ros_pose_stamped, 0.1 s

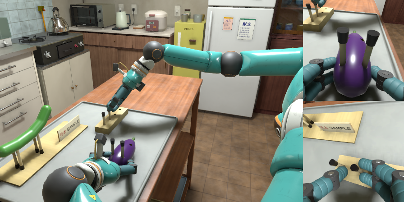R 656 168 78, 31 57 -76, 61 -73 -30, 15, tips 0 -17 145, 12 15 146, -12 16 146. L 462 317 38, 37 -81 -45, -91 -42 1, 45, tips 0 31 145, 12 -31 146, -12 -31 146. Base. Camera 72 643 450, 59 -69 -43, -76 -65 1
right_pose: {position: {x: 0.6556, y: 0.1685, z: 0.0777}, orientation: {x: -0.897, y: -0.272, z: -0.248, w: 0.245}}
right_gripper: {position: 0.0154}
right_thumb: {thumb_x: 0.0000, thumb_y: -0.0170, thumb_z: 0.1451}
right_index: {index_x: 0.0115, index_y: 0.0154, index_z: 0.1464}
right_middle: {middle_x: -0.0115, middle_y: 0.0156, middle_z: 0.1464}
left_pose: {position: {x: 0.4617, y: 0.3169, z: 0.0377}, orientation: {x: 0.720, y: -0.457, z: 0.438, w: 0.285}}
left_gripper: {position: 0.0446}
left_thumb: {thumb_x: 0.0000, thumb_y: 0.0309, thumb_z: 0.1448}
left_index: {index_x: 0.0115, index_y: -0.0309, index_z: 0.1458}
left_middle: {middle_x: -0.0115, middle_y: -0.0306, middle_z: 0.1460}
base: {forward: 0.0000, left: 0.0000, turn_left: 0.000}

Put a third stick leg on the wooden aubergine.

right_pose: {position: {x: 0.6556, y: 0.1685, z: 0.0717}, orientation: {x: -0.897, y: -0.272, z: -0.249, w: 0.245}}
right_gripper: {position: 0.0121}
right_thumb: {thumb_x: 0.0000, thumb_y: -0.0150, thumb_z: 0.1441}
right_index: {index_x: 0.0115, index_y: 0.0133, index_z: 0.1454}
right_middle: {middle_x: -0.0115, middle_y: 0.0136, middle_z: 0.1454}
left_pose: {position: {x: 0.4618, y: 0.3168, z: 0.0370}, orientation: {x: 0.720, y: -0.457, z: 0.438, w: 0.285}}
left_gripper: {position: 0.0297}
left_thumb: {thumb_x: 0.0000, thumb_y: -0.0018, thumb_z: 0.1326}
left_index: {index_x: 0.0115, index_y: -0.0032, index_z: 0.1373}
left_middle: {middle_x: -0.0115, middle_y: -0.0032, middle_z: 0.1364}
base: {forward: 0.0000, left: -0.0001, turn_left: 0.000}
